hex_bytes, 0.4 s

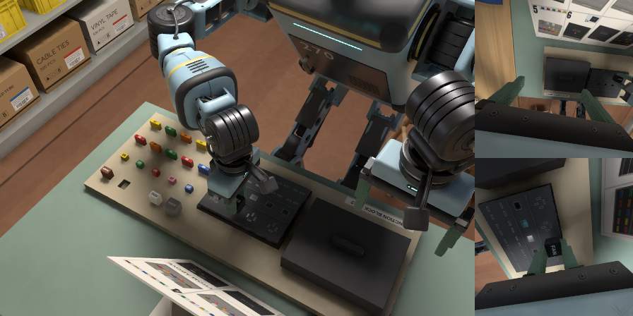R -26 733 505, 0 100 1, -53 1 -85, 27. L 210 534 327, 0 100 0, -79 0 61, 110. Camera 819, -2 76 64, 100 3 0

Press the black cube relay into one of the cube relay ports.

B3575B83E8097F97E6FFE8007FF800800800800000
